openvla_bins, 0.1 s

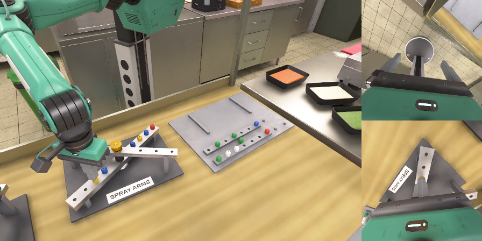R -230 141 562, 0 77 64, -98 -14 16, 0. L 140 -512 908, -1 77 64, -56 53 -64, 110. Base. Camera 549, 1 -76 -65

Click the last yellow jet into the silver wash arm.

129 121 121 128 128 128 1 128 129 127 128 128 128 255 128 128 128
